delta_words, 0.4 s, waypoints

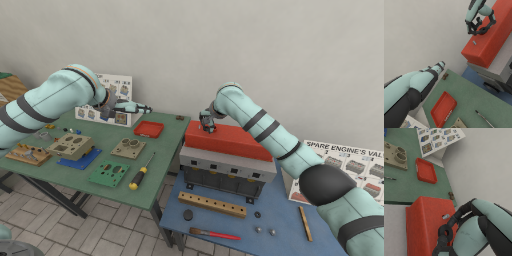R 49 377 442, 1 100 -2, -44 2 90, 11, tips 15 23 91, 15 54 92, 6 38 53. L -203 307 387, -1 100 0, -47 -1 -89, 25, tips 46 -87 63, 22 -120 81, 4 -129 86. Base. Head 16 35. Camera 1429, -1 64 77, 100 2 0

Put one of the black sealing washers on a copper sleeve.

R left 27 down 12 away 43 tipaway 1 cw 1 close 11t500508497i502492497m500500500 L right 0 close 1t500500500 B500500500
